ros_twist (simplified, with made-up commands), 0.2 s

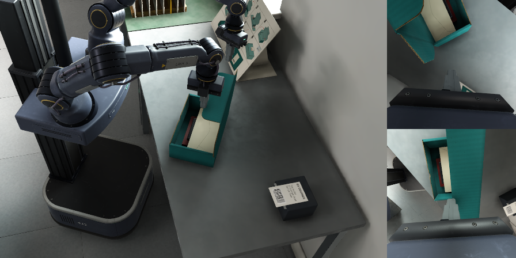R 511 -64 1005, 0 0 -100, 100 -1 0, 0. L 539 238 962, 0 -16 -99, -85 52 -8, 0. Base. Camera 675 -1004 2037, -13 62 -78, 97 26 4

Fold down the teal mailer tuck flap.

right_twist: {linear: {x: 0.014, y: -0.001, z: -0.015}, angular: {x: 0.04, y: -0.02, z: 0.13}}
right_gripper: {position: 0.000}
left_twist: {linear: {x: 0.064, y: -0.007, z: -0.008}, angular: {x: 0.00, y: 0.00, z: 0.00}}
left_gripper: {position: 0.000}
cmd_vel: {linear: {x: 0.000, y: 0.000}, angular: {z: 0.00}}
